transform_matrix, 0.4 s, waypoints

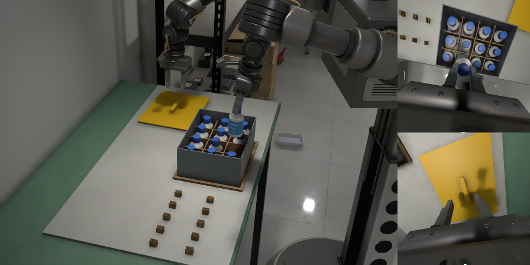R 631 -310 961, 1 3 -100, 92 -39 0, 50. L 441 74 1080, 20 -6 -98, -30 -95 0, 26. Base. Camera 620 1438 1824, -4 -85 -52, -100 3 2
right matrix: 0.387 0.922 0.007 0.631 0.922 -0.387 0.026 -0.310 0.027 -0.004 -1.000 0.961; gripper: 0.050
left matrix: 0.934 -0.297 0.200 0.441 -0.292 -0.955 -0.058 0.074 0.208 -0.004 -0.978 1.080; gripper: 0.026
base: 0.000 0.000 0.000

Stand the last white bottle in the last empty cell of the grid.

right matrix: 0.330 0.944 0.002 0.633 0.944 -0.330 0.001 -0.314 0.002 0.001 -1.000 0.946
left matrix: 0.934 -0.298 0.196 0.436 -0.292 -0.955 -0.058 0.074 0.204 -0.003 -0.979 1.070; gripper: 0.017
